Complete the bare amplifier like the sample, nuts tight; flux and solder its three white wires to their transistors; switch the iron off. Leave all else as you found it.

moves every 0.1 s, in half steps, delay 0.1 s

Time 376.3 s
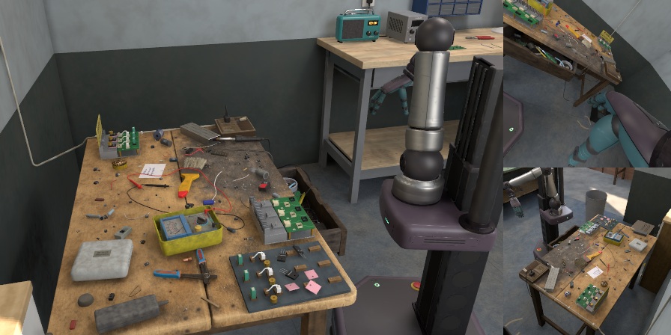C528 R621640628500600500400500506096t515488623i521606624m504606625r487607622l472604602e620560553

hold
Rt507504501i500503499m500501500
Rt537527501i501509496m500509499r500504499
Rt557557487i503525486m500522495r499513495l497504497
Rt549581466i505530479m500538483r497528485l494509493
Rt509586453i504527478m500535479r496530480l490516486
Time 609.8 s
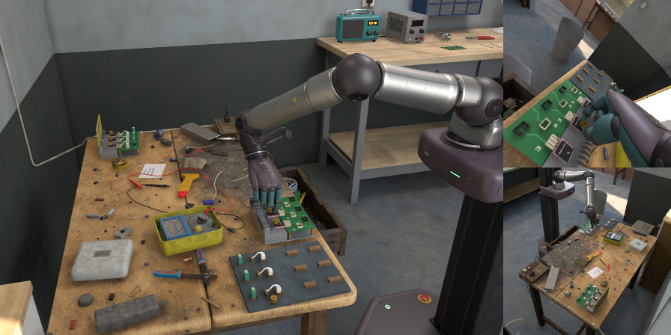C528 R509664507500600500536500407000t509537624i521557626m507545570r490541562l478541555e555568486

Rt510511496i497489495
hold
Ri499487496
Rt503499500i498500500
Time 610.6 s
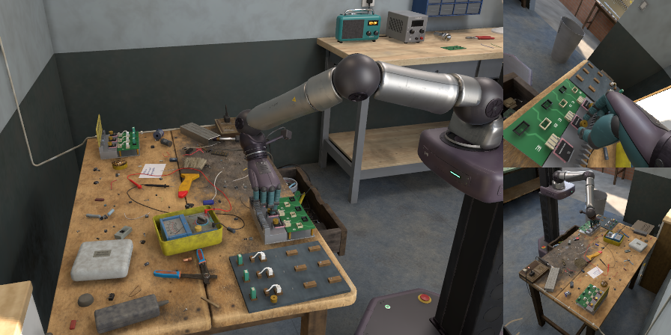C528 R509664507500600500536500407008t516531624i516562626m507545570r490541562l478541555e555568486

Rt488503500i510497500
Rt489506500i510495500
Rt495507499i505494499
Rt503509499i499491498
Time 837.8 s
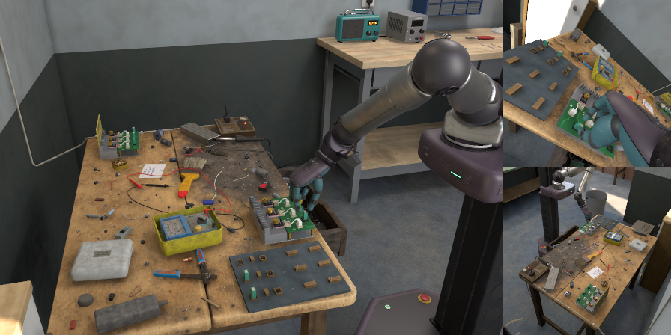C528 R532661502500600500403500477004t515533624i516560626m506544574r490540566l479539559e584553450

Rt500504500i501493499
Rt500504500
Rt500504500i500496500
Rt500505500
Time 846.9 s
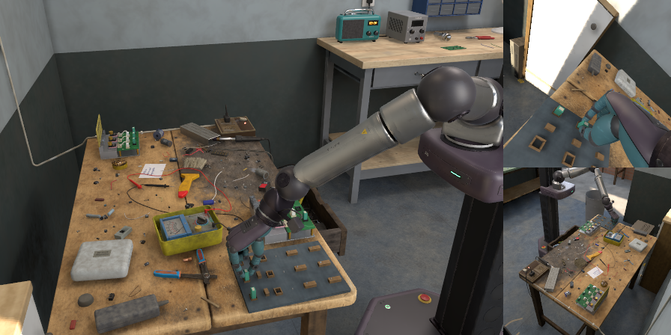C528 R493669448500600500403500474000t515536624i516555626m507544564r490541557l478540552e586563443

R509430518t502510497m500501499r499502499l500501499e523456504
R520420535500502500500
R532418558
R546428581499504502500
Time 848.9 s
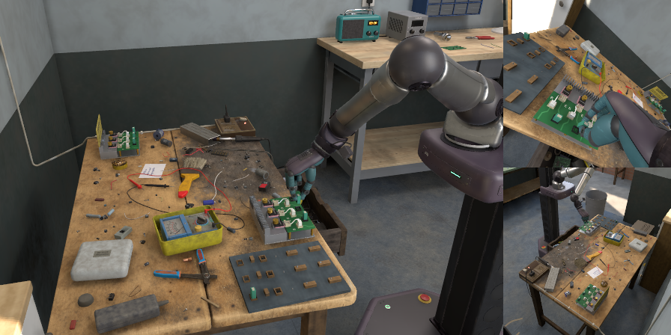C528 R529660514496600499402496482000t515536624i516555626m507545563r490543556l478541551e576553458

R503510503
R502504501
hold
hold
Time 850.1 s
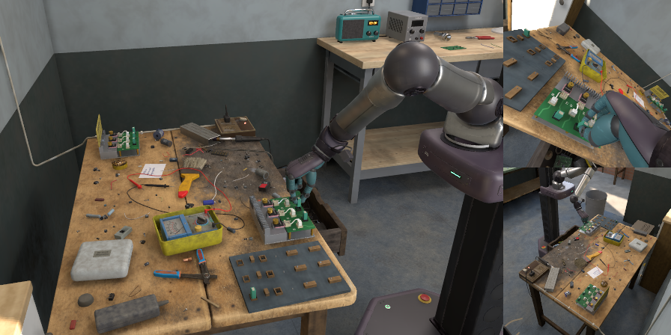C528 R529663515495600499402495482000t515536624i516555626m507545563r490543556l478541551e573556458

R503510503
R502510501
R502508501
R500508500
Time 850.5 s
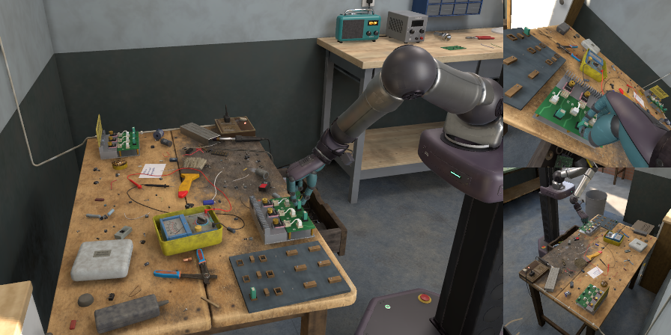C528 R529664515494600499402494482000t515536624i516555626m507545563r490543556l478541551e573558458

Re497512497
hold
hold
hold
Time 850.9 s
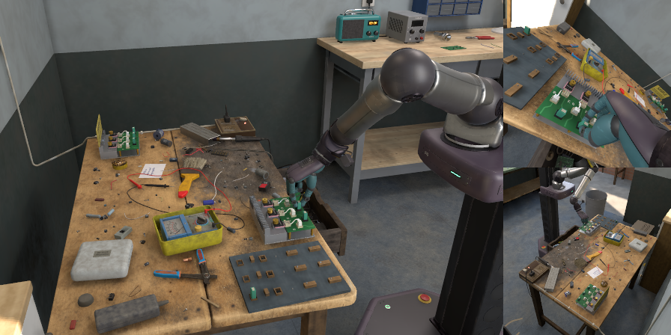C528 R529665515494600499402494482000t515536624i516555626m507545563r490543556l478541551e572559458

hold
Rt501505499i501495499
Rt500501500i500500501
Rt500498500i500502500
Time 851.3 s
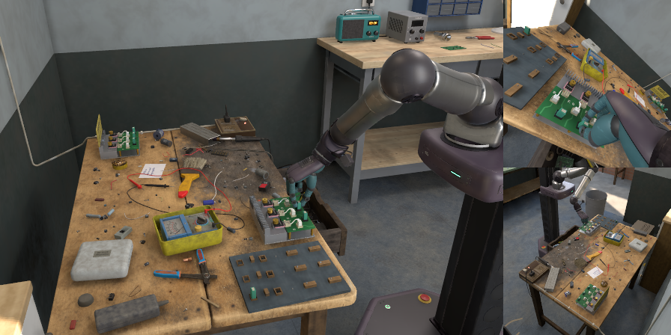C528 R529665515494600499402494482000t515536624i516556626m507545563r490543556l478541551e572559458

Rt500496500i499504499
Rt500494500i499507499m500499503r500499502l500499501
Rt500495500i499508498m500499507r500497503l501498505
Rt500499500i499505499m500500505r500498506l500499504
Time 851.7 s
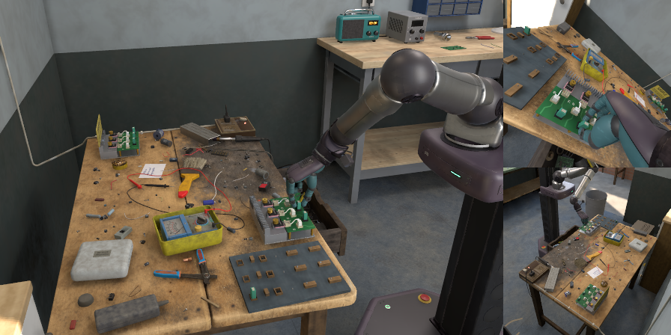C528 R529665515494600499402494482008t515530624i516562626m507544566r490541558l478540552e572559458

Ri500501500m500498504r500499504l500499503
Rm499499504l501499504
Rr500500502l501499504
R502496501r500500502
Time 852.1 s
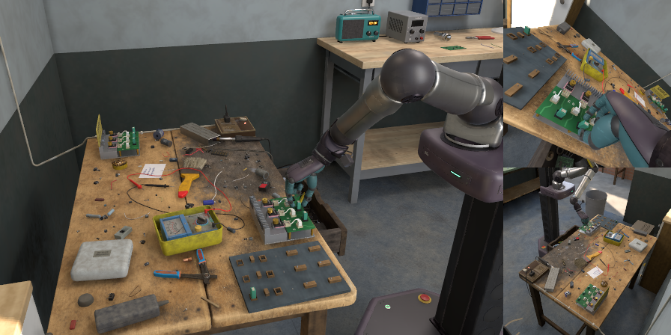C528 R529665515494600499402494482008t515530624i516563626m506543572r490540562l479539558e572559458

R502490501m500500502r500500502
R502484501500498500500r500500502l500500501
R500478503500496497500r500500502
R500476503501494493500m500501501r500500502
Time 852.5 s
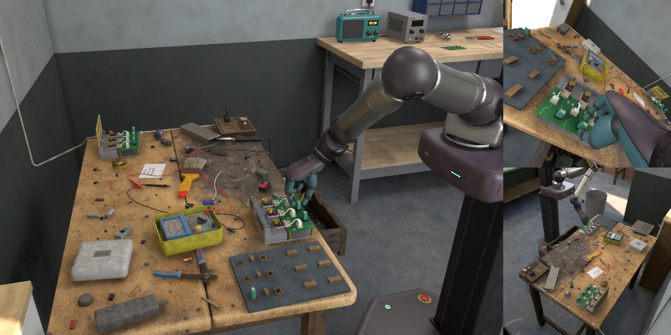C528 R529664514494600499402494482008t515531624i516563626m506543574r490540565l478539559e573558458

R499480504502492488500
R499486504503492490500
hold
hold
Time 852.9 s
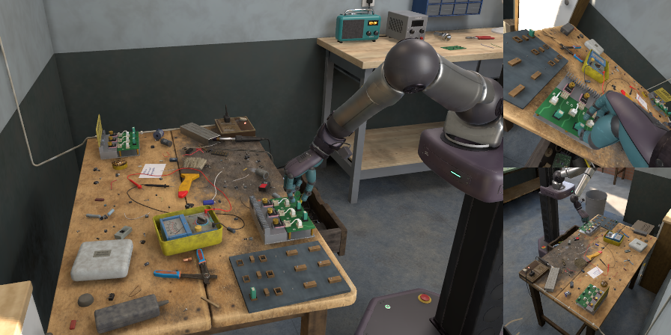C528 R529661515499600500402499478008t515531624i516563626m506544574r490540566l478539559e574555459

hold
hold
Rt500505500i500495500
hold
R500500500i500494500
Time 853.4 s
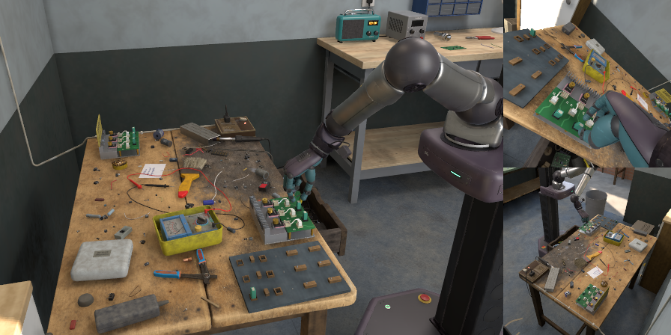C528 R529661515500600500403500477003t515534624i516560626m506544574r490540566l478539559e574554459

Rt500504500i501494500
Rt500504500i501494500
Rt500504500i501494499
Rt500504500
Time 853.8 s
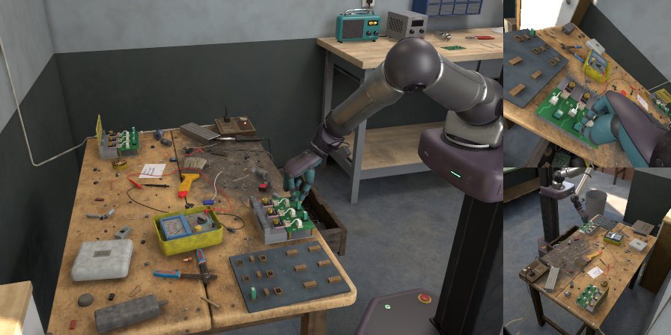C528 R529661515500600500403500477000t515538624i516554626m506544574r490540566l478539559e574554459

Rt500504500
Rt500502499i500498499
Rt501504498i501494498m500500498r500500498l501501499
Rt500504498m500500497r500500497l501501498
Ri501495499m500500497r500500497l501500497
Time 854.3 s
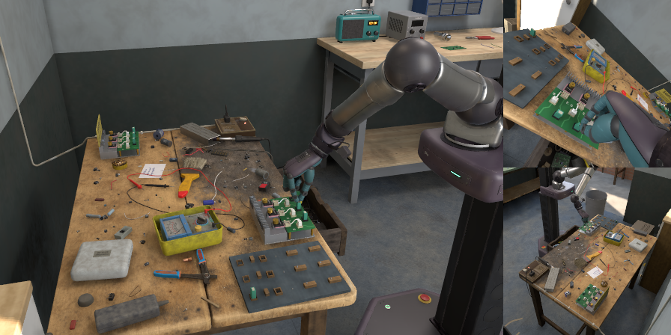C528 R529661515500600500403500477000t515540624i517552625m506544574r490540566l478539559e574554459

Rm500500497r500500497l500500497
Rm500500497r500501498
R503502500r500501498l500501499
R504506501
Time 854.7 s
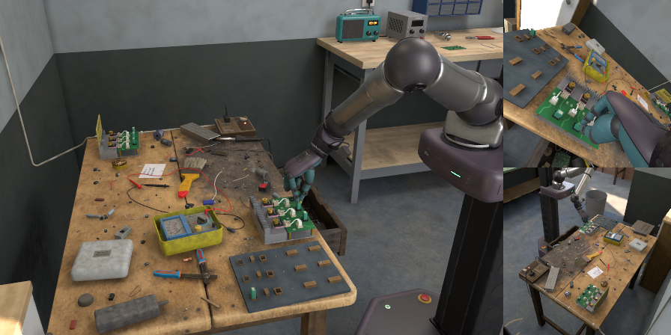C528 R529661515500600500403500477000t515539624i517551625m506544570r490540562l479539556e574554459

R504508501m500500499
R503510503
R503510503t501509498i501492497
R503514503t502512496i502489495m500500498r500501498l500501498
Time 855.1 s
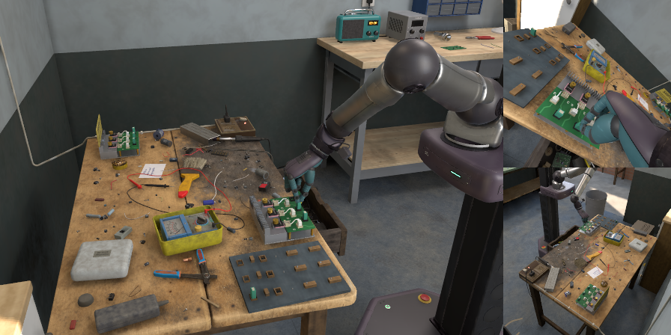C528 R529662515500600500403500477000t515539624i517550625m506544568r490541561l479540555e573555459

R504516501m500500497r500501497
R504518501i502489496m500500497l500501498
R504518501t501511496m500500497r500501497l500501498
Rm500501498
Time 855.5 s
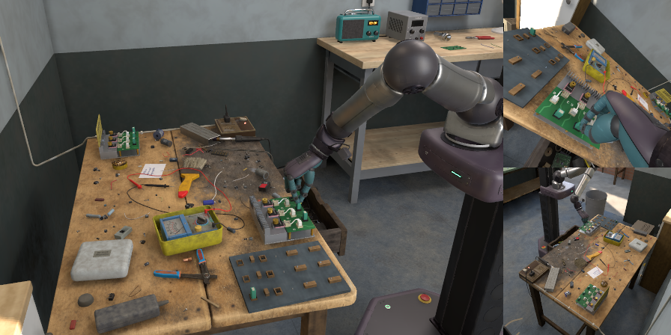C528 R529662515499600500403499477000t515540624i518550625m506544565r490542558l478541553e573555459

Rt501513496m500501498l500500498
Rt501511497i500493497m500501500l501500499
Rt501510497m500500501r500500501l501499500
Rt501508499i500496499m500499503r500499502l501499502
R504514501t501508498i500497499m500499504r500499504l500499503
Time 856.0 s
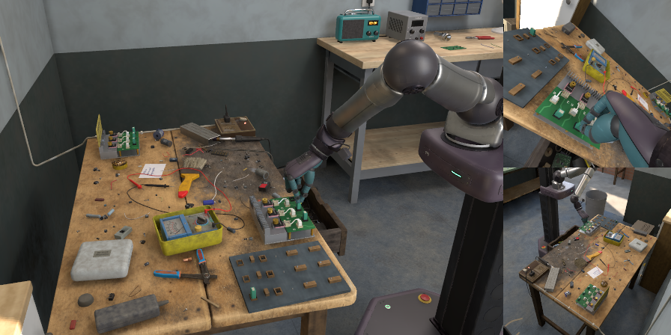C528 R529662515499600500403499477000t515539624i517549625m506545564r490543556l478542551e573555459

R503504503t502513496i502490496l500499503e500506497
R502494501t501510497i501492497e504500498
Rt501503500i500501501m500500503r500499502l501499502
R502494501m500499504r500499503l501499503
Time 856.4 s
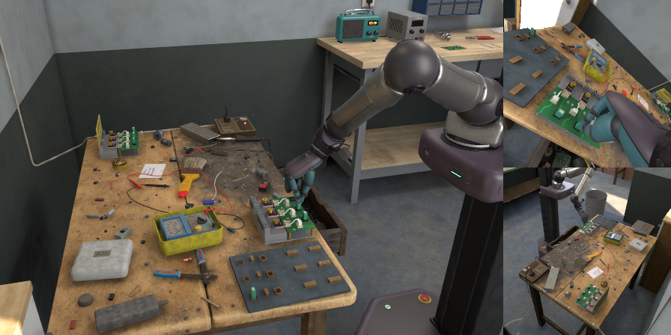C528 R529662515500600500403500477000t514540625i517549625m506544567r490542560l478540555e573555459

Rm500500505r500499504l500499503
Rt501508497i501495498m500500503
Rt501509497i501493498m500500501r499500500
Rt501504499i500499500m500500499l500501499
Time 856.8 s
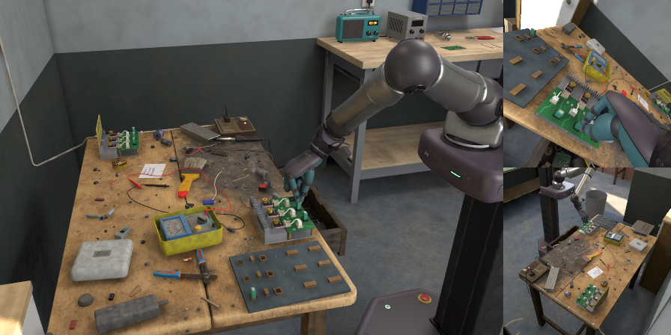C528 R529661515500600500403500477000t514540625i517551625m506544573r490540564l479539558e574555459

Rt501503499m500500499r499500500l501500500
Rt502513496i502490496m500500498r500500499l501500499
Ri502488496m500500497r500500497l501501498
Rt502514495i502488495m500500497l501500497
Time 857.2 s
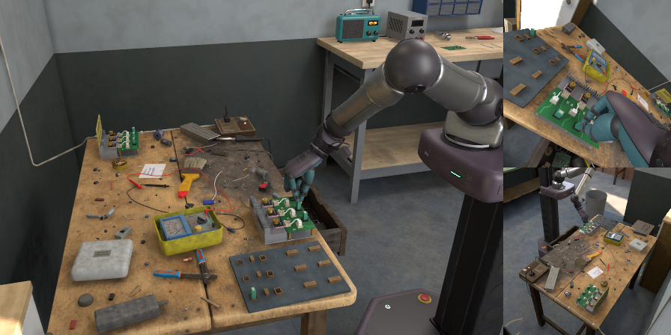C528 R529661515500600500403500477000t514542625i518551626m506544570r490540563l479539557e574555459

R500498503t502512496i501488496l500500499
R500494503t501503498i500497498m500500501r500500501l501500501
R500490500t501492499i499508500m500500504r500500502l500500504
R498484493t500487499i498513500m500500505
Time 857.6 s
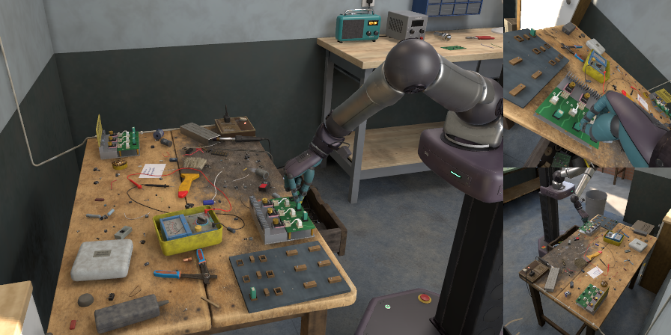C528 R529661515500600500403500477000t514541624i518552626m506544570r490540562l479540556e574555459

R493478478t500488500m500500504r500500502l500500502
R484470457i498507500r500500502l500500501
R472466434t500498500r500500502e553464469
R462464409500498500500i499501500r500500502e565464461
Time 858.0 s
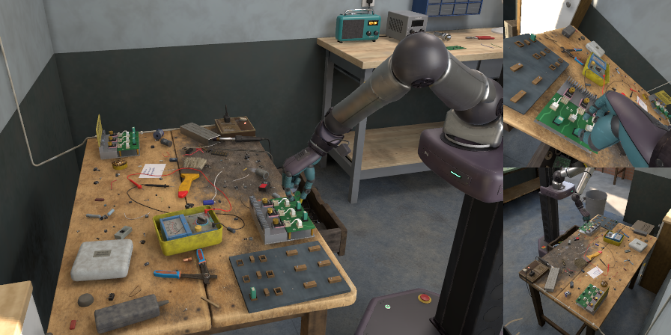C528 R527658511500600500403500477010t514529624i516564625m506544574r490540564l478539559e577552458

R454466390e570466458
R448470376e571470460
R447474371500498500500e564476465
R445482367e554484470
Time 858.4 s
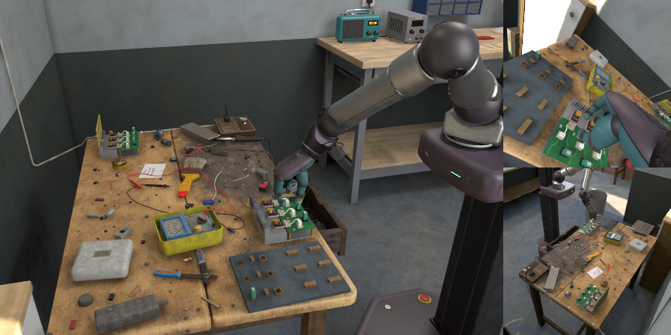C528 R519652492500600501403500476010t514529624i515565626m506544574r490540566l478539559e589545450

R444488365t501501501e543492474
R444494365499498502500e532502478
R444502365e522512477
R445510367e511522478
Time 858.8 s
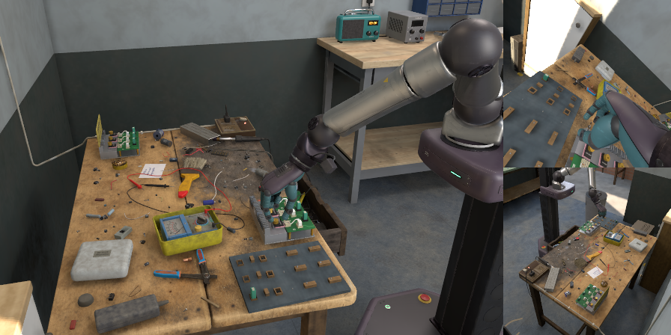C528 R511651473500600500403500475009t515530625i515565626m506544574r490540566l478539559e595544447

R445518367500498500500e504532477
R446524370e497540476
R448530376e491552474
R454534390e489558472
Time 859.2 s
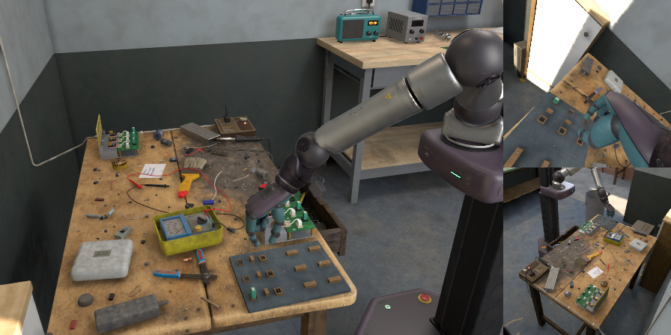C528 R502655450501600501403501474009t515530625i515565626m506544574r490540566l478539559e596550443

R463538411
R474538435
R483534459
R491526479
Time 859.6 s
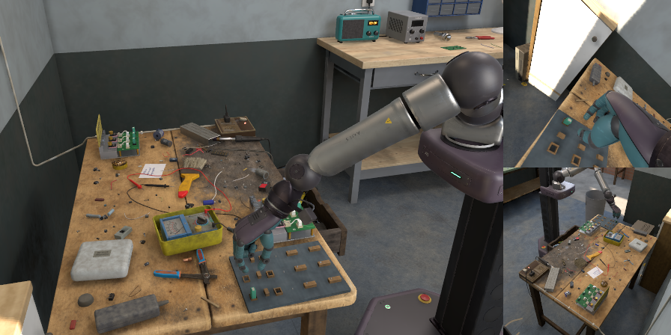C528 R496661438501600501403501474009t515530625i515565626m506544574r490540566l478539559e594558439

R497518492
hold
hold
hold
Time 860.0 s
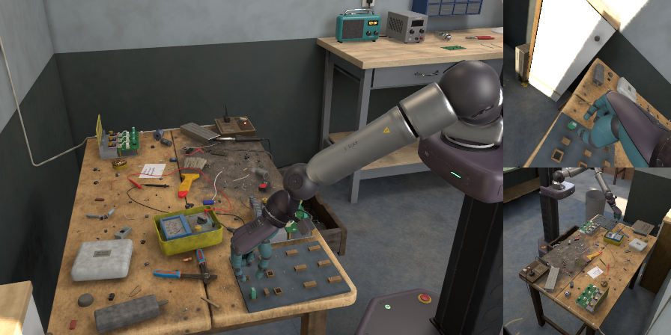C528 R496663437500600500403500474009t515530625i515565626m506544574r490540566l478539559e593560439

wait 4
R503504500
R504512495
R505524491
R506532487
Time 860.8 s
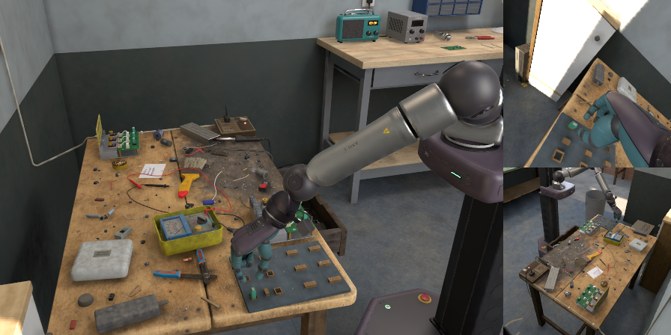C528 R496664436500600500403500474009t515530625i515565626m506544574r490540566l478539559e593560439

R505534488
R504530493
R503522497
R502516501
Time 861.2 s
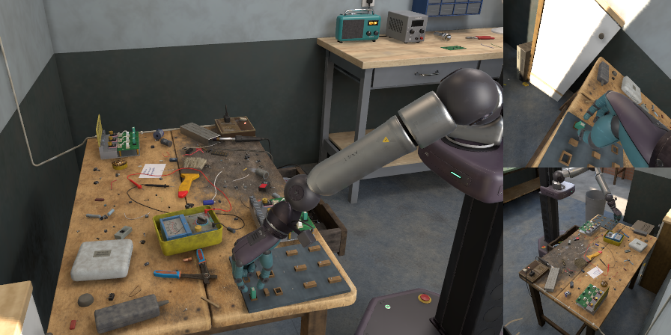C528 R496669434500600500403500474009t515530625i515565626m506544574r490540566l478539559e592564438

hold
hold
R502500501
hold
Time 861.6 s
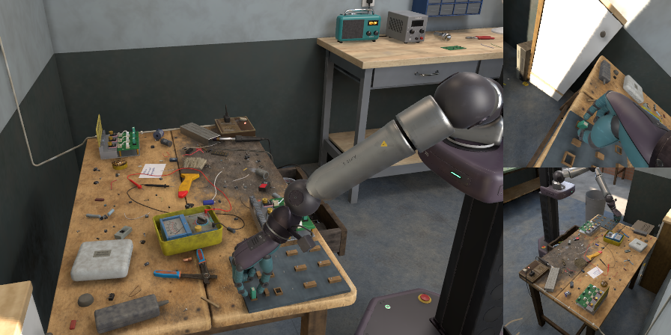C528 R497671434500600500403500474009t515530625i515565626m506544574r490540566l478539559e592565438

hold
hold
hold
R502496501
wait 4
Rt500506500i500495500
hold
